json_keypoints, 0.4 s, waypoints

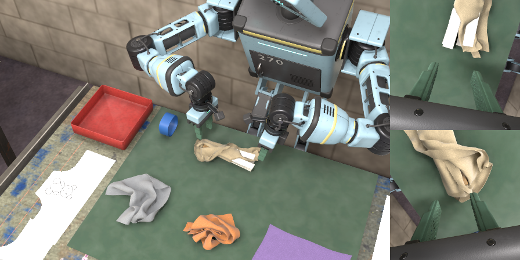R 453 -156 930, 0 4 -100, 98 -18 -1, 45. L 469 66 956, -1 -17 -99, -100 0 1, 51. Base. Camera 1405 322 2158, -58 -31 -75, -44 90 -3
{"right": {"points": [453.1, -161.1, 1050.2, 420.7, -150.2, 930.6, 484.9, -161.9, 930.0]}, "left": {"points": [469.8, 86.0, 1074.4, 433.3, 65.8, 956.5, 503.9, 65.5, 955.8]}, "base": [0.0, 0.0, 0.000]}

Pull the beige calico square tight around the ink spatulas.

{"right": {"points": [470.9, -144.6, 1048.3, 434.4, -143.4, 928.7, 504.6, -144.7, 927.9]}, "left": {"points": [469.8, 86.1, 1074.5, 433.3, 65.9, 956.6, 503.8, 65.5, 955.9]}, "base": [-0.1, -0.1, 0.000]}
